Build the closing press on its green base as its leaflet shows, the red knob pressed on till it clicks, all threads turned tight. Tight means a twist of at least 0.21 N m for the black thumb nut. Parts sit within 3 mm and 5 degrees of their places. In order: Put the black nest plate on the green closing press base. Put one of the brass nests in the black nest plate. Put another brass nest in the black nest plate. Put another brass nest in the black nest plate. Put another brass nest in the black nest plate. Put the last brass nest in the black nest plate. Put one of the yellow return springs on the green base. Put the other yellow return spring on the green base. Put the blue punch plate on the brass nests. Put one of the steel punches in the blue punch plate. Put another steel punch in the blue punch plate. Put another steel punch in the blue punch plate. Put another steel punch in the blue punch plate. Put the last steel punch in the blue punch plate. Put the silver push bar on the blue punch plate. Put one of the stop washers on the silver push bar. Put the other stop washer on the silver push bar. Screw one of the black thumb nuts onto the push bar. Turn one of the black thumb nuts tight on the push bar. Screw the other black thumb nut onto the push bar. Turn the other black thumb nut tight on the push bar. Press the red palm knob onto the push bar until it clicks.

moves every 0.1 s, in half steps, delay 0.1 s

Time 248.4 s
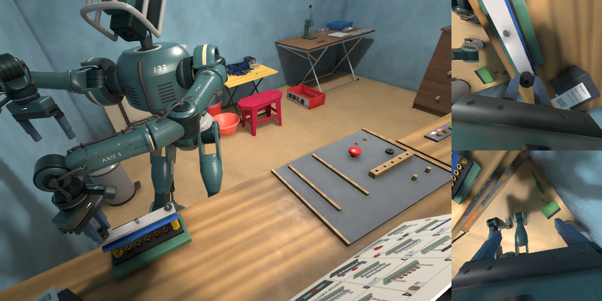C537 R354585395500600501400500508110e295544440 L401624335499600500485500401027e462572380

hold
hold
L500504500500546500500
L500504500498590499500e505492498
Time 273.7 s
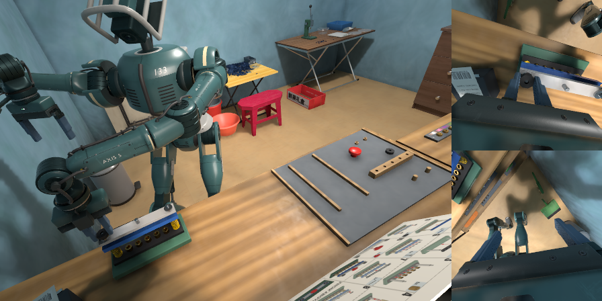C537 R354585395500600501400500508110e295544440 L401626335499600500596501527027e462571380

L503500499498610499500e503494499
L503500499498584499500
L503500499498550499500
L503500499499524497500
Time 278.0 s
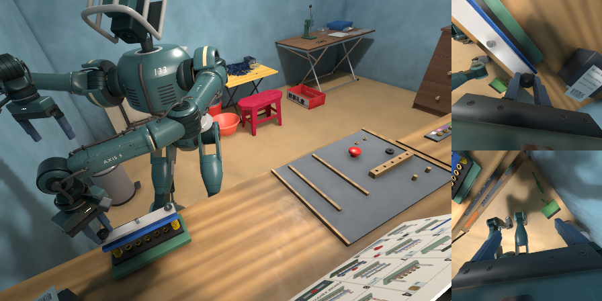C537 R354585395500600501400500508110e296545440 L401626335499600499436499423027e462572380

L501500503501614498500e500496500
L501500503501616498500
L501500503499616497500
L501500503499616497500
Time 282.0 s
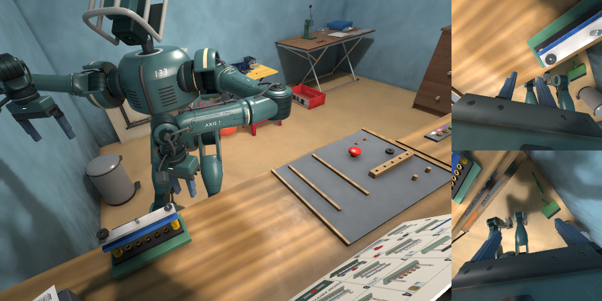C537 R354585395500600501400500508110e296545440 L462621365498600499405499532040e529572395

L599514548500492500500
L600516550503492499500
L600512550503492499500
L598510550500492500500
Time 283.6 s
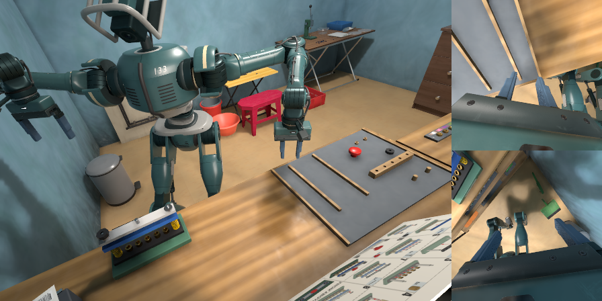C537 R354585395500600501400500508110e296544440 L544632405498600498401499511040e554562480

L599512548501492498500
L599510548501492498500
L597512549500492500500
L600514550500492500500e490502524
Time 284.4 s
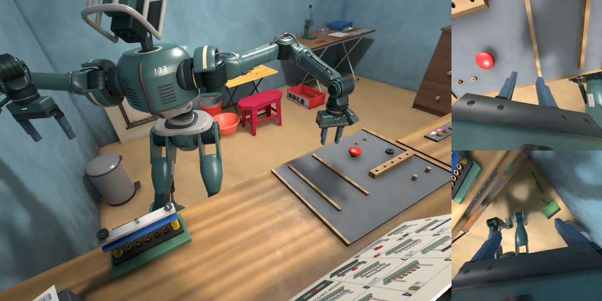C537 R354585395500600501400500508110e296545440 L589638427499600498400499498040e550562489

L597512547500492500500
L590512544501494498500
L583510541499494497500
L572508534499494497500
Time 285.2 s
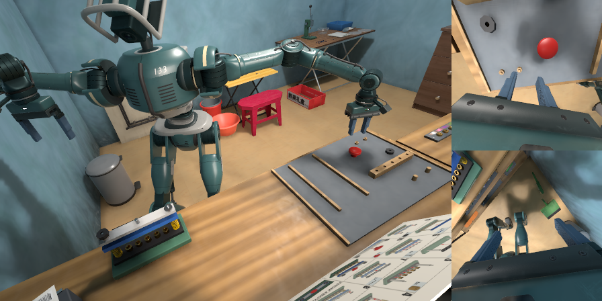C537 R354585395500600501400500508110e296545440 L615641440500600498400499491040e554567480

L506500502
hold
hold
B499502499
B498508494
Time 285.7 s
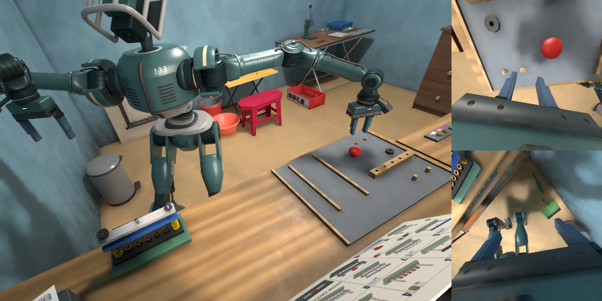C537 R354585396500600501400500508110e296545440 L616641440500600498400500491040e554567479

B495516488
B493523482
B491529479
B490532477
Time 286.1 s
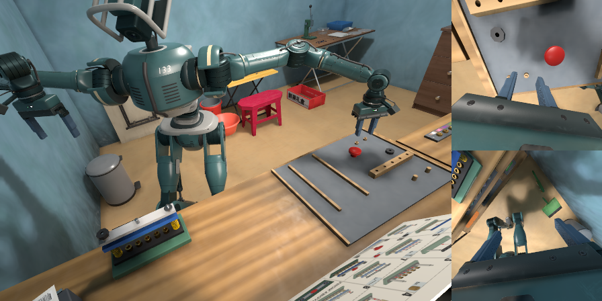C537 R358585400500600501401500512110e303545448 L622641435500600498400500495040e563567475

B490532477
B491529478
B493524481
B495517487
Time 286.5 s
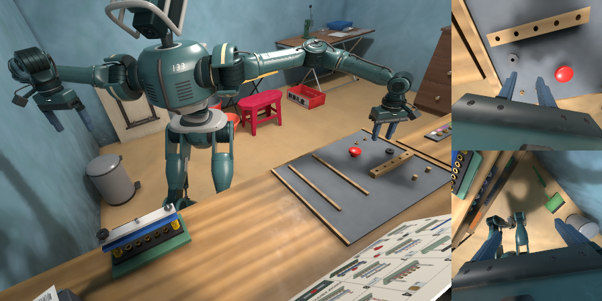C537 R367585407500600501402500519110e315545459 L633641424500600498400500502040e576567469

B497508493
hold
hold
hold
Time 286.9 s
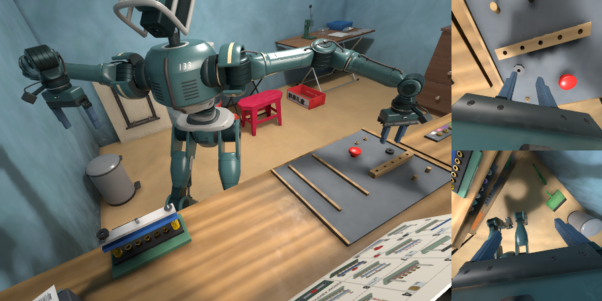C537 R369585409500600501402500521110e317545460 L635641421500600498400500504040e578567468

hold
hold
hold
L514496502
L528498505
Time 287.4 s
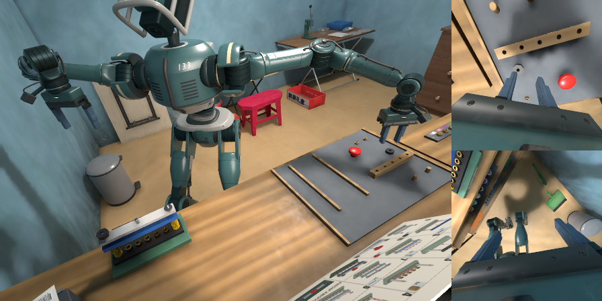C537 R369585409500600501402500520110e317545460 L636641422500600498400500503040e578567467

L526518504
L516536502
L509538499
L502528501
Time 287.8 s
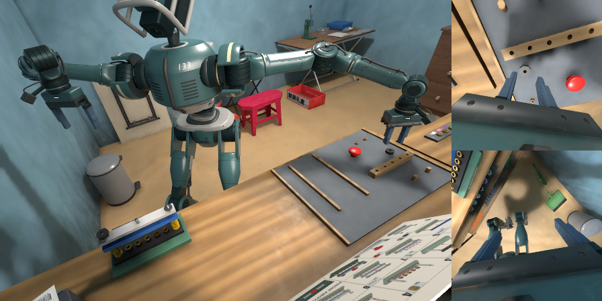C537 R369585409500600501402500520110e317545460 L640646422499600498400500503040e579570461

L500514500
hold
hold
L500500500
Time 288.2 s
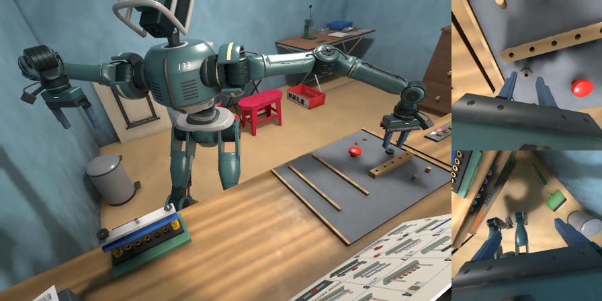C537 R369585409500600501402500520110e317545460 L640648422500600498400500503040e579571461

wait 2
L500508500502492501500
L500514500502486501500
L500520500502486501500
L502522501501488498500
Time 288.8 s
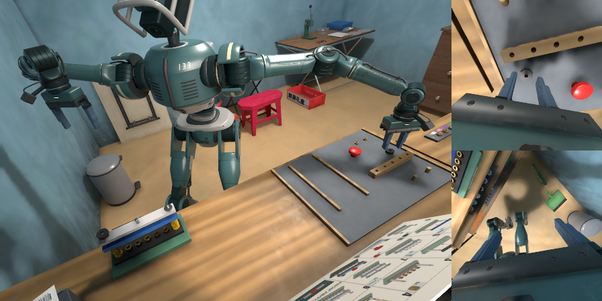C537 R369585409500600501402500520110e317545460 L640651422499600499400499496040e579572459

L501524498501492498500
L500524500
hold
L500504500
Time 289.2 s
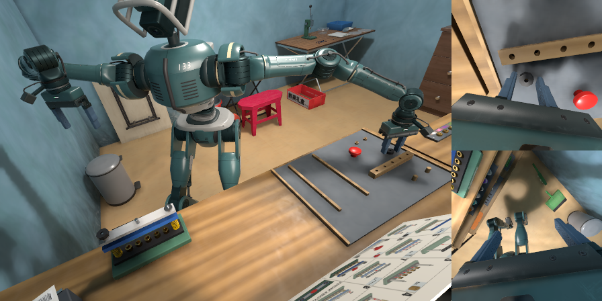C537 R369585409500600501402500520110e317545460 L640655422500600499400500492040e579574457

hold
L500500500500500500478
hold
hold
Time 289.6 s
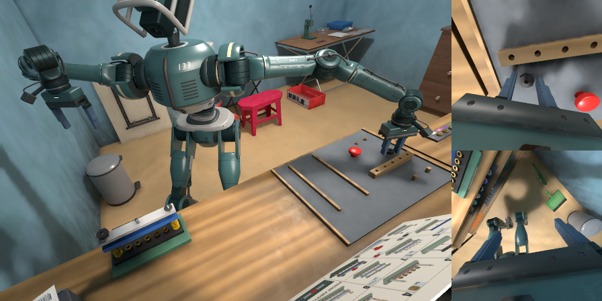C537 R369585409500600501402500520110e317545460 L640655422500600499400500492031e579574457

hold
hold
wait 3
L496480498
L488462497500496500500
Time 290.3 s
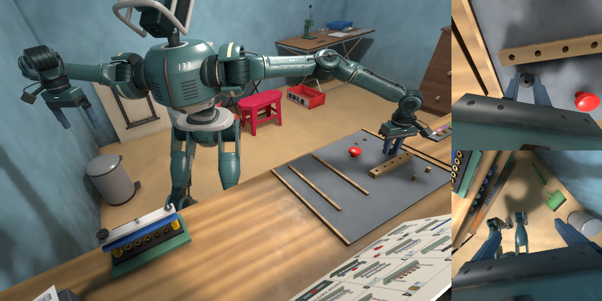C537 R369585409500600501402500520110e317545460 L640655422500600499400500492027e579573458

L462452488500490500500
L434452477500486500500
L414460468500486500500
L400472465499484502500
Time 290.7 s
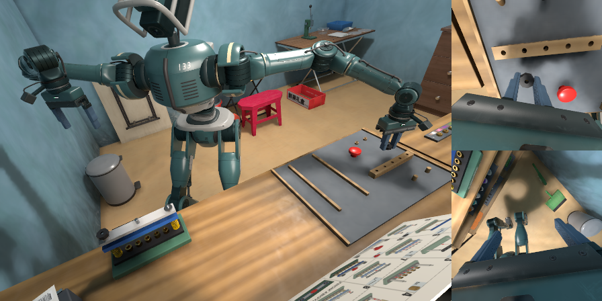C537 R369585409500600501402500520110e317545460 L630645419501600499401501485027e578565469

L394480463499484502500
L392484462501484503500
L394486463501484503500e495488513
L394488463501484503500e497494507
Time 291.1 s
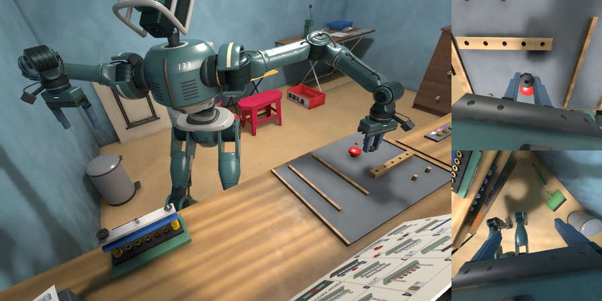C537 R369585409500600501402500521110e317545460 L608640411500600500403500474027e576560475

L394486463499484502500e499494502
L392486462499486502500e501494492
L392488462499486502500e505498483
L392486462502484501500e506502474
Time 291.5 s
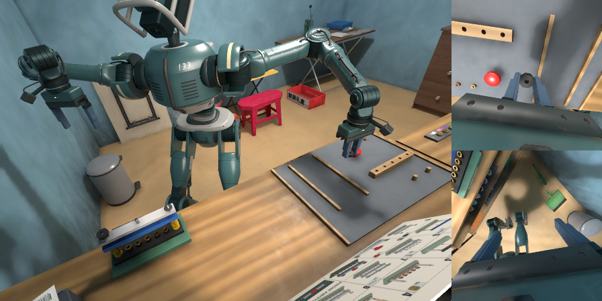C537 R369585409500600501402500520110e317545460 L585638403500600500407500463027e576559474

L397484461500484500500e508502466
L394486463500486500500e511510459
L397482461499486502500e512510451
L394488463499484502500e511514437
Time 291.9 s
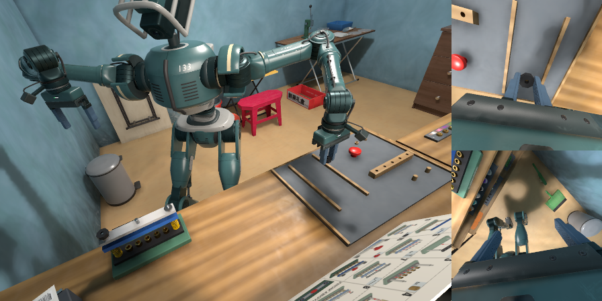C537 R369585409500600501402500520110e317544460 L560633394500600500412500452027e578560465

Re500506500 L394488463500484500500e508520430
L395484461500486500500
L394486463502486501500
L395482461499484502500
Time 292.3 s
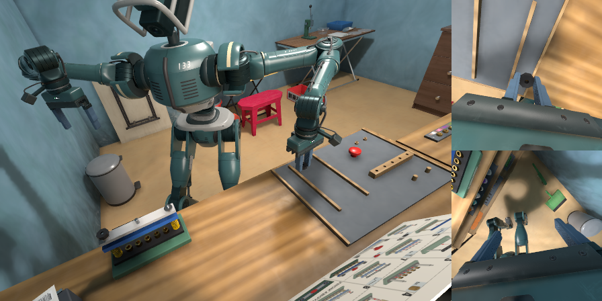C537 R369585409500600501402500521110e317545460 L540631387500600500417500444027e579565447

L396486463499484502500
L394486463499484502500
L392486462500486500500
L394484463500486500500
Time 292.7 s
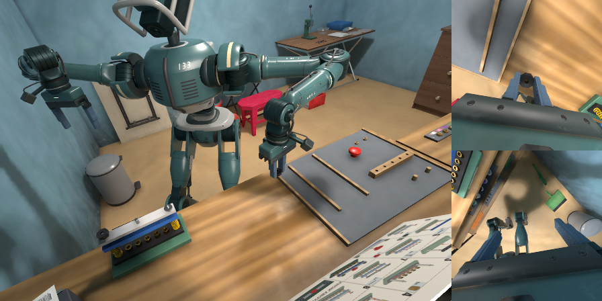C537 R369585409500600501402500520110e317545460 L518628379500600500424500435027e574569425

L395484461500484500500
L396486463499484502500
L394486463499486502500e427508405
L392484462500486500500e420502410
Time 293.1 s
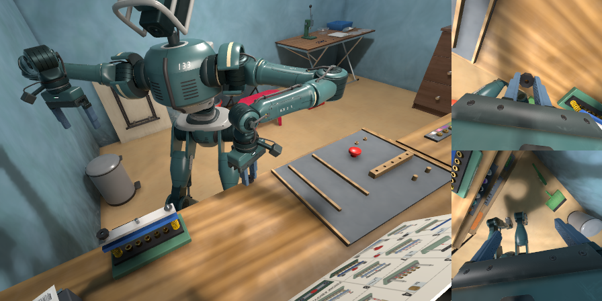C537 R369585409500600501402500520110e317545460 L493624370499600500433500426027e561573403

Re500502500 L394484463500486500500e414500416
L394486463497484501500
L394486463497484501500
L395482461499486502500
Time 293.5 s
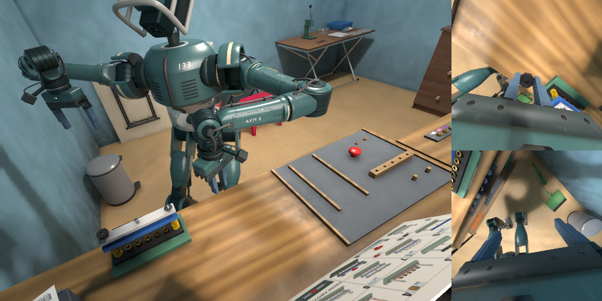C537 R369585409500600501402500521110e317545460 L473621363499600500440500420027e541573386

L401488463499486502500
L410490467497484501500
L425494473498488499500
L439498479500492500500e440492484
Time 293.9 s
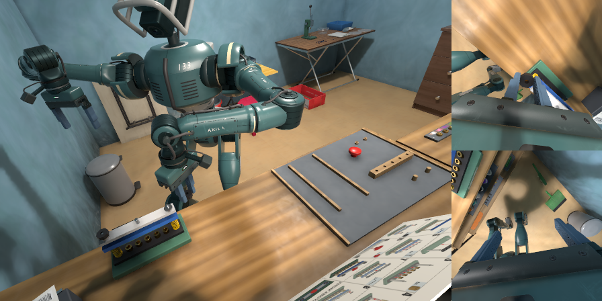C537 R369585409500600501402500520110e317545460 L450618355499600500450500413027e522572378

L459506485499494502500
L474510489
L489508495
L496502498
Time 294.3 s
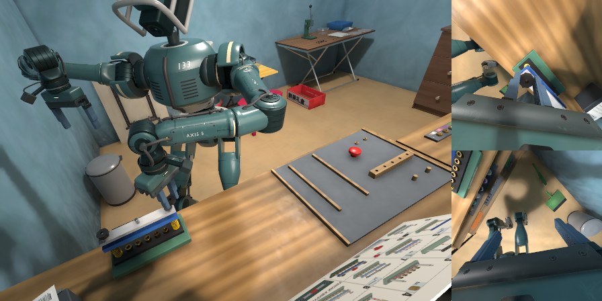C537 R369585409500600501402500520110e317544460 L444620353498600500453499412027e516572377

hold
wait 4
L498502499
L495502502
L491502505
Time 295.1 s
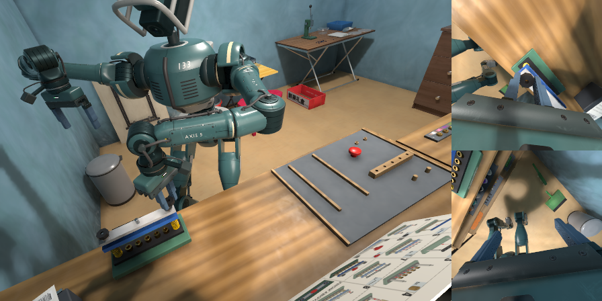C537 R369585409500600501402500520110e317544460 L444620353498600500453499412027e516572377

L489502506
L489504506
L490506504
L492506503
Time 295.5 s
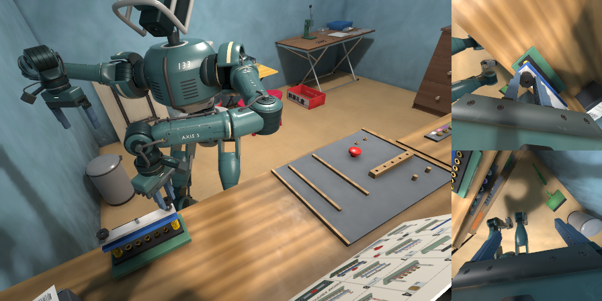C537 R369585409500600501402500520110e317544460 L442621354498600500452499412027e514573377

L495508502
L497510501
L500510500
L500508500
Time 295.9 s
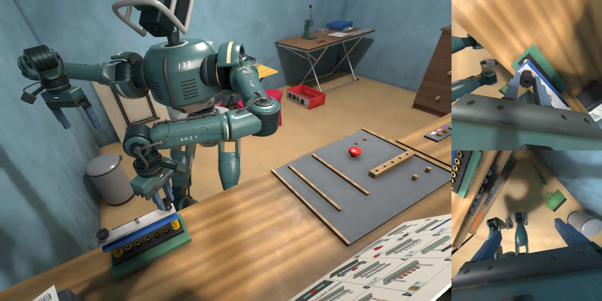C537 R369585409500600501402500520110e317544460 L441623354498600500453499412027e513574377

L500508500
L500510500
hold
hold
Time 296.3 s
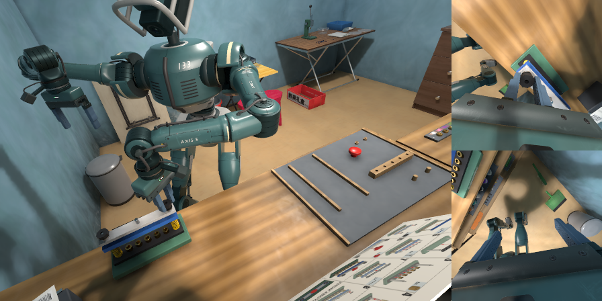C537 R369585409500600501402500520110e317544460 L441624354498600500453499412027e513574377

L500506500500546500500
L500506500500590500500
L500506500500612500500e498494499
L500506500500612500500
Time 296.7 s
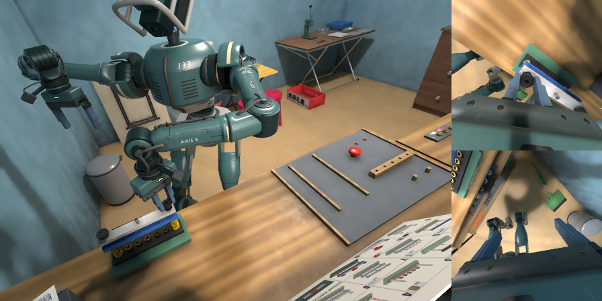C537 R369585409500600501402500520110e317544460 L441624354498600500421499439027e513574377

L500506500500612500500
L500506500500608500500
L502504501500584500500
L502504501500556500500
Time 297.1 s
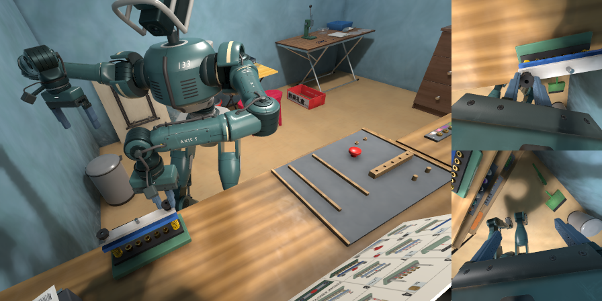C537 R369585409500600501402500520110e317544460 L440624354499600500402499517027e513573376

L502504501500540500500
L502504501500538500500e504494500
L502504501500538500500
L502504501500544500500
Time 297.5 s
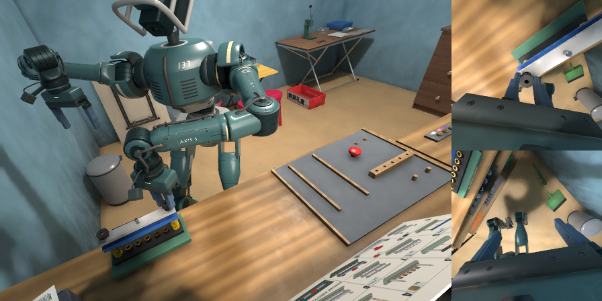C537 R369585409500600501402500521110e317545460 L440624354499600500409499541027e513573376

L502504501500568500500
L503506499500596500500
L503506499499610502500
L503506499499612502500e504494500
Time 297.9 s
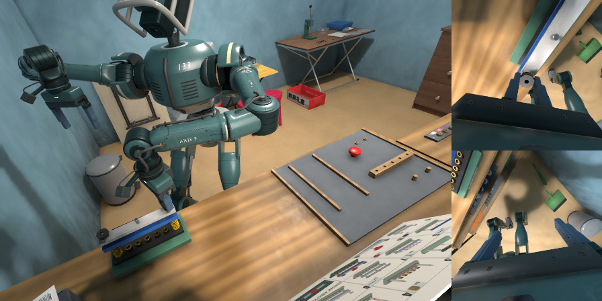C537 R369585409500600501402500520110e317545460 L440624354499600500444499583027e513573376

L503506499500614500500
L503506499500612500500
L503506499500614500500
L503506499500612500500e502496501
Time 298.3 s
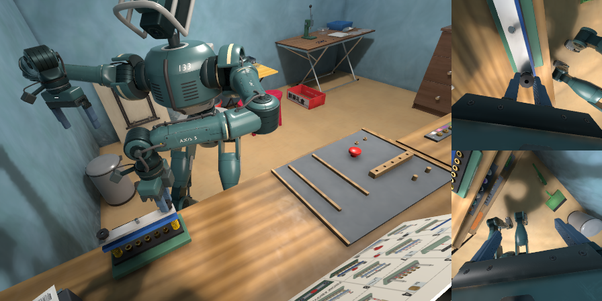C537 R369585409500600501402500520110e317545460 L440624354498600500523500597027e513572376

L503504497500612500500
L503504497500612500500
L503504497499614502500
L503504497499614502500
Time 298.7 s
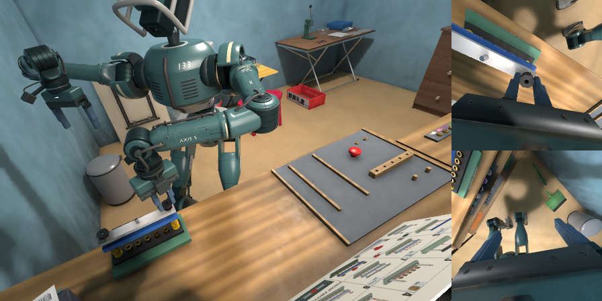C537 R369585409500600501402500520110e317545460 L440624355499600501587501550027e513571376

L502504496499612502500e502496501
Re502498501 L502504496499612502500
L502504496499614502500e503496499
L502504496499606502500
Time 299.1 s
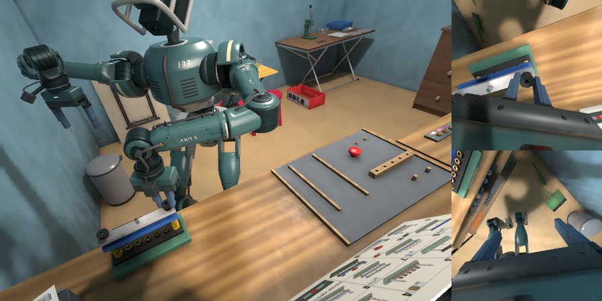C537 R369585410500600501402500521110e317545461 L440624355499600501596501471027e513571376

L502504496499568502500
hold
hold
hold
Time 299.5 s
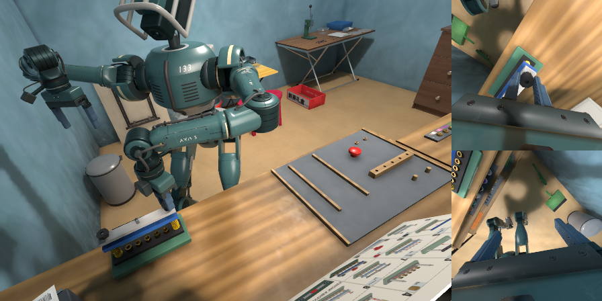C537 R369585409500600501402500520110e317546460 L441624355499600501576501436027e513571376

L500500500500500500500
hold
hold
hold
L501502498500498500510
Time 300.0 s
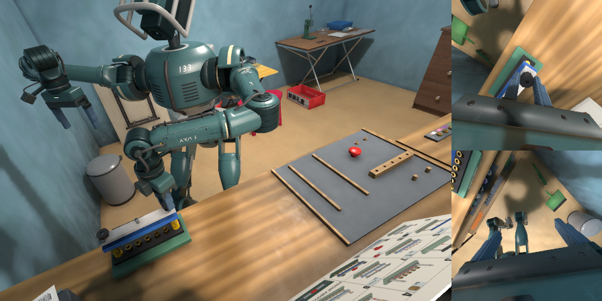C537 R369585409500600501402500520110e317546460 L441624355499600501576501436027e513571376

L501504498499490502509
L501504498499454502500
L500502500500414500500
L500500500501392498500
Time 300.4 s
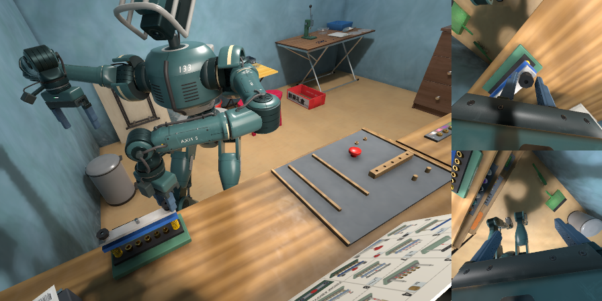C537 R369585409500600501402500520110e317546460 L441625354499600500596502474036e514572376

L500500500501388498500e498496499
L500500500500388500500
L500500500500386500500
L500500500500386500500
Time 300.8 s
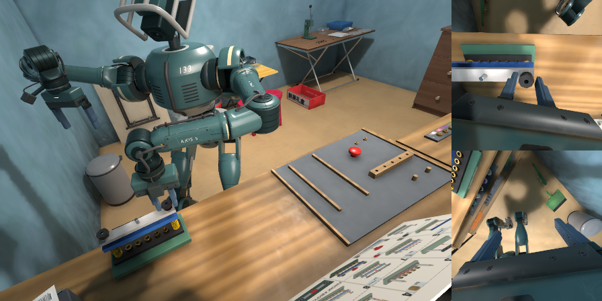C537 R369585409500600501402500521110e317546460 L441625354498600500590501544036e514572376

L500500500500386500500e498498499
L500500500500386500500
L500500500501386498500
L500502500503386499500e498500499
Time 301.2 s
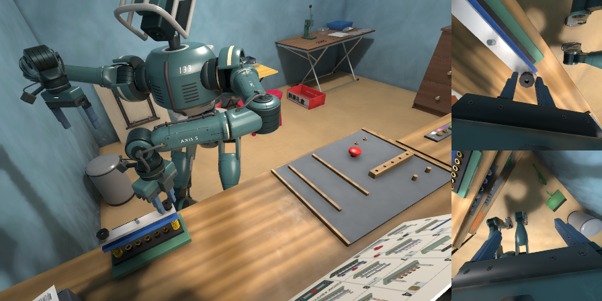C537 R369585409500600501402500520110e317546460 L441625354499600500528500596036e513572376

Re500496500 L500500500500386500500
L500500500500386500500
L500498500500386500500
L500502500500386500500
